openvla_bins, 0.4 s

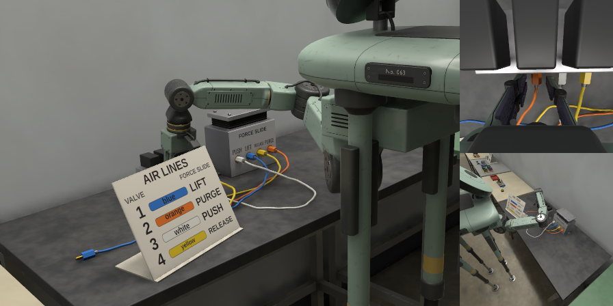R -145 69 1599, -5 90 43, 77 -24 59, 36. Base. Camera 593, -7 -95 -29

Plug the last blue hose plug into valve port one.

124 116 113 141 112 136 77 128 128 128
